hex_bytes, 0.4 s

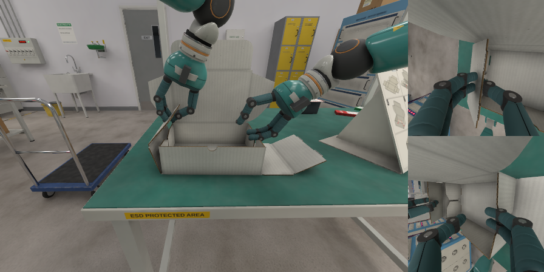R 114 146 360, -75 66 12, 67 74 9, 35, tips 0 -27 146, 12 24 147, -12 26 147. L -85 115 361, -43 89 17, 90 42 5, 0, tips 0 9 145, 12 -4 145, -12 -7 147. Base. Head 0 26. Camera 240, 0 43 90, 100 0 0

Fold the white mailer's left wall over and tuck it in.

80080080080080080093280080080080081A7F38007ED7F17FF8277FA7EC7FB7F7FFF8008008008007F2811800800800800800800800800
